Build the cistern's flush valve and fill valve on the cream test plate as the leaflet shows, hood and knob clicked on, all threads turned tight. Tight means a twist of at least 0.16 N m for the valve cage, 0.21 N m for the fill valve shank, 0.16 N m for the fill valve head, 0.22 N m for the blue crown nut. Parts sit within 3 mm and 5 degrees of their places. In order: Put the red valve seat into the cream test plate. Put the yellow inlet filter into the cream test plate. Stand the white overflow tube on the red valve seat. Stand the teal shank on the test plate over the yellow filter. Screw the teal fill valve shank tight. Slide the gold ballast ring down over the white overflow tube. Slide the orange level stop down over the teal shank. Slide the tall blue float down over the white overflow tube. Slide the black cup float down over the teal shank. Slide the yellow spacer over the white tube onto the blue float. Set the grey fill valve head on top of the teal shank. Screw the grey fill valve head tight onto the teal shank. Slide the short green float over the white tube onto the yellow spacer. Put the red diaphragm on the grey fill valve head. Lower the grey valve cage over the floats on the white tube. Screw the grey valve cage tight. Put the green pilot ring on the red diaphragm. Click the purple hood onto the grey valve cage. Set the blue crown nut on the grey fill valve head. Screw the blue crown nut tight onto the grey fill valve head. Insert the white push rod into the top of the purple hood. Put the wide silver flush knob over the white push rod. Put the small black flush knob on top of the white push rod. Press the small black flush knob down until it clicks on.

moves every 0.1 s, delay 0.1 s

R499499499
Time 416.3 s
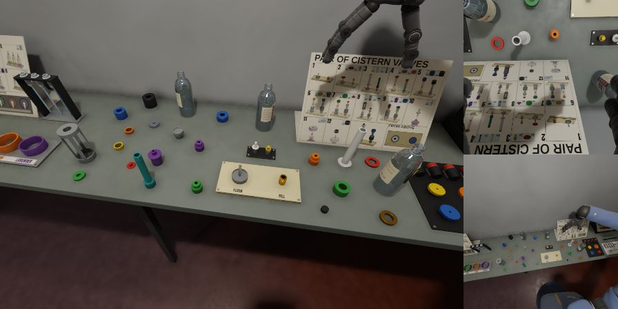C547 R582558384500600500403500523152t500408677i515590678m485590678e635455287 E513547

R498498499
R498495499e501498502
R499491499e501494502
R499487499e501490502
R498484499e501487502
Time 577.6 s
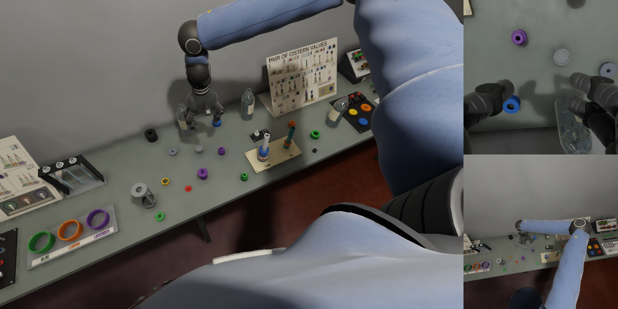C557 R470674403498600506404500470062t500457677i515542678m485542678e570545395 E479557

R441509511503498501500e444509502
R442509511503497501500e444510500
R442511512503497501500
R443513512503498501500
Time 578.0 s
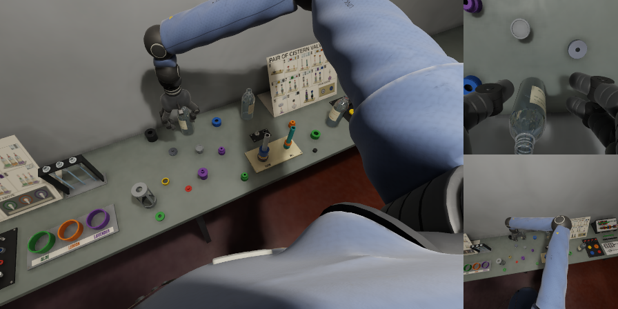C557 R444678408497600508406500466062t500457677i515542678m485542678e545549395 E479557

R444519511503497501500
R446523511e446520488
R450526511502498502500e448523487
R455524509503498502500e455522485
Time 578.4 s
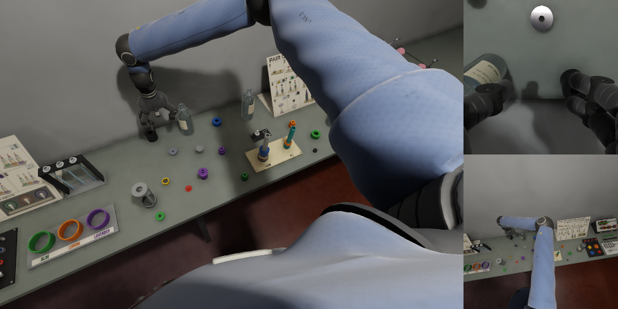C557 R420687414497599510407501463062t500457677i515542678m485542678e521556391 E479557

R463522507503498501500
R474514506502498501500
R486510502
R494503502
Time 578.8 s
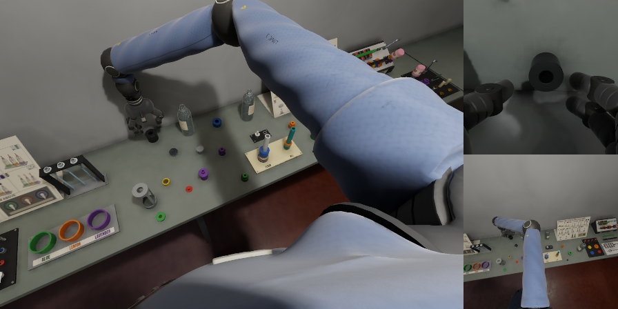C557 R404698417495599512408500460062t500457677i515542678m485542678e504565385 E479557

hold
R500499499
hold
R499500498
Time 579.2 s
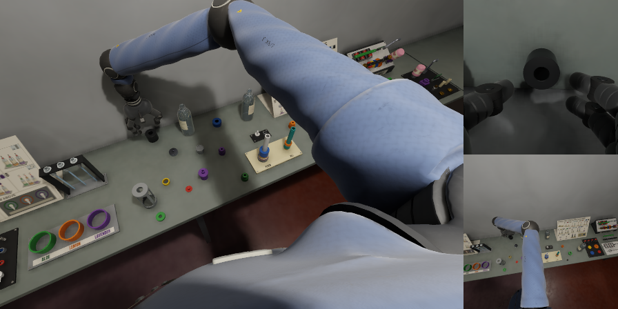C557 R402699418495599512408500460062t500457677i515542678m485542678e502566384 E479557

R500504499501500500500
R500510499
R500518499
R499524499
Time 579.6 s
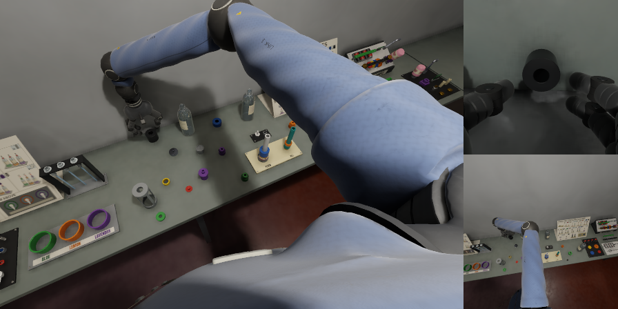C557 R402701418495599513408500460062t500457677i515542678m485542678e502568384 E479557

R499525498
R500521498
R500513499
R500506499
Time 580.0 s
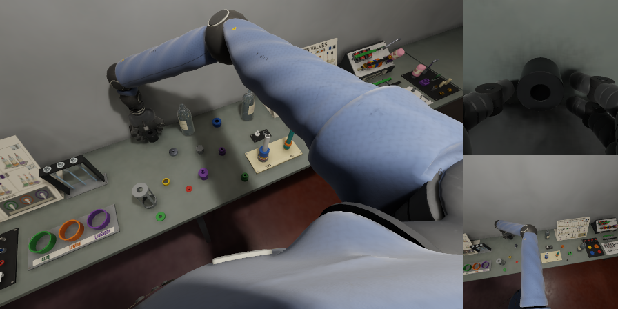C557 R402712418495599513408500460062t500457677i515542678m485542678e500575382 E479557

R500501499
hold
hold
hold
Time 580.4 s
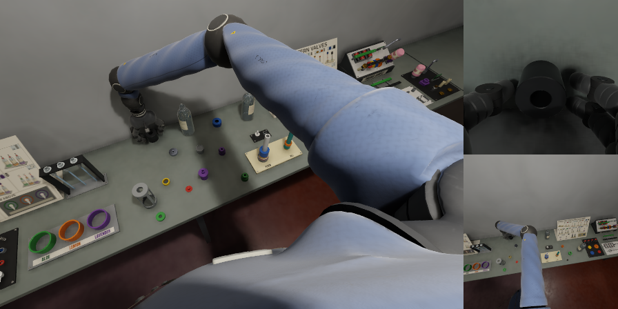C557 R402714418495599513408500460062t500457677i515542678m485542678e499577381 E479557

Rt500505500i500495500m500495500
hold
Rt500506500i500495500m500495500
Rt500506500i500494500m500495500
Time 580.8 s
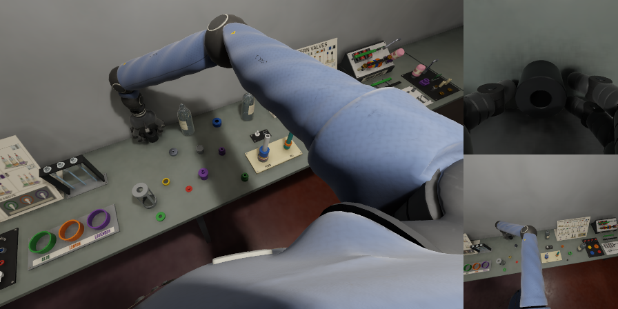C557 R402714418495599513408500460055t500461677i515539678m485539678e499577381 E479557

Rt500506500i500494500m500495500
Rt500502500i500494500m500495500
Rt500502499i500498499m500499499
Rt500506498i500497499m500498499
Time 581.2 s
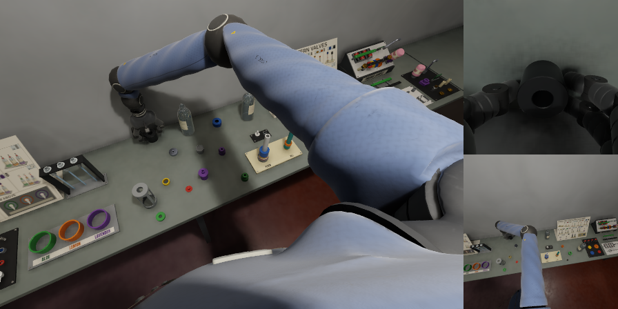C557 R402714418495599513408500460047t500465677i515534679m485534678e499577381 E479557

Rt500508498i500496499m500497499
hold
Rt500506499i500495499
hold
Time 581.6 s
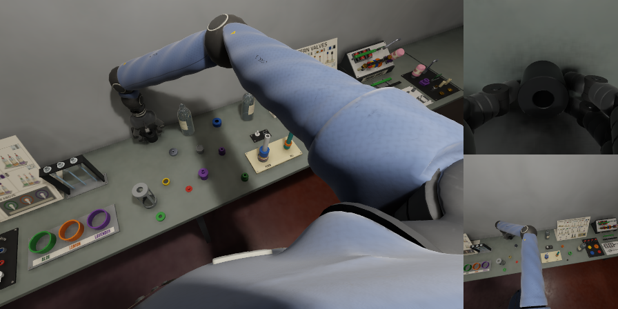C557 R402714418495599513408500460046t500466677i515535678m485534678e499577381 E479557

R500497499
R500493499
R500485498e499491502
R499477498e500485503
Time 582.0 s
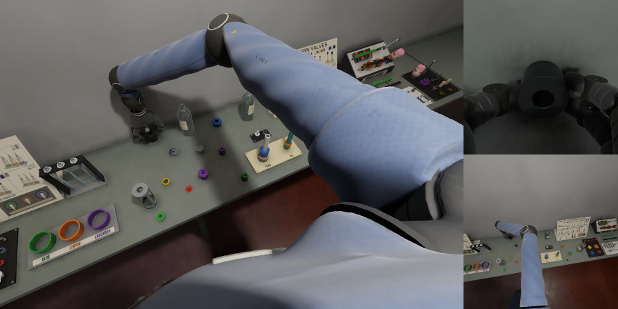C557 R402713418495599513408500460046t500466677i515535678m485534678e500576382 E479557

R499475499
R499479499
R500488498
hold
